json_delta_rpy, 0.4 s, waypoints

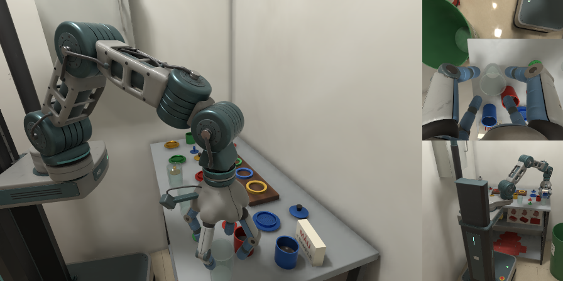R 520 -401 103, 0 0 -100, 59 81 0, 72, tips 0 -46 158, 45 0 158, 0 45 158, -45 0 158. Camera 453 -749 486, 14 91 -39, 99 -17 -3

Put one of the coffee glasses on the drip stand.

{"arm": {"position": {"x": -0.5, "y": 0.8, "z": -53.1}, "rotation": {"roll": -0.1, "pitch": -0.1, "yaw": 0.0}, "thumb": {"thumb_x": 0.0, "thumb_y": 0.2, "thumb_z": 0.1}, "index": {"index_x": -0.1, "index_y": 0.0, "index_z": 0.1}, "middle": {"middle_x": 0.0, "middle_y": -0.1, "middle_z": 0.1}, "ring": {"ring_x": 0.1, "ring_y": 0.0, "ring_z": 0.1}}}
